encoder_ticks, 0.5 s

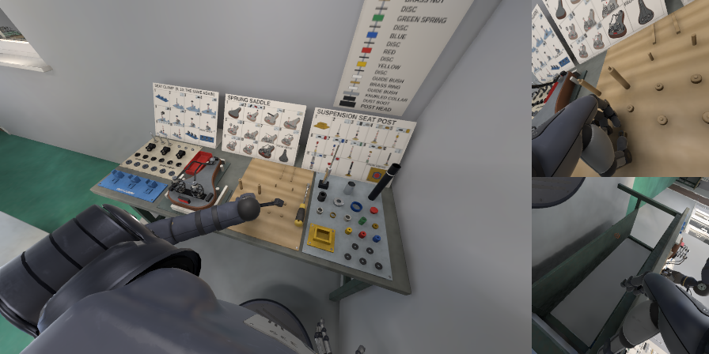R joints -50 12 -5 99 125 -31 135, 229 -164 702, 95 -2 -30, -5 98 -22, 96, tips 15 -12 123, 21 106 124, 4 106 125, -13 107 122, -28 104 102. L joints 0 40 -32 119 -3 -90 84, 413 292 793, 0 0 -100, -73 -69 0, 7, tips 18 -31 106, 18 -63 108, 6 -43 74, -10 -41 66, -21 -39 59. Torso joints 740. Head 32 49. Camera 117 41 1449, 56 35 -75, 52 -85 0
1480,2183,1991,3179,3473,1693,3579,96,15,-12,123,21,106,124,4,106,125,-13,107,122,-28,104,102,2052,2507,1684,3402,2012,1020,3001,7,18,-31,106,18,-63,108,6,-43,74,-10,-41,66,-21,-39,59,740,2407,2602

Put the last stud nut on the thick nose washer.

1480,2183,1991,3179,3473,1693,3579,96,15,-12,123,21,106,124,4,106,125,-13,107,122,-28,104,102,2052,2507,1684,3402,2012,1020,3001,0,18,-36,107,19,-54,108,6,-43,73,-10,-41,66,-21,-39,59,740,2407,2602
